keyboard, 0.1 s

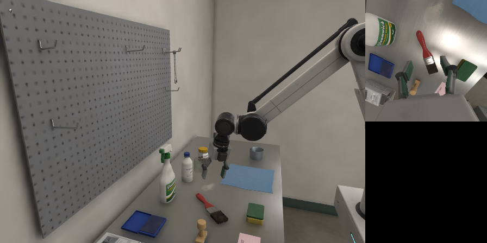R 127 494 923, -14 97 18, 97 10 23, 74. Camera 1500, 0 26 96, 100 1 0

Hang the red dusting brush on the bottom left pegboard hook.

> d1 f14 s6 q1 l1
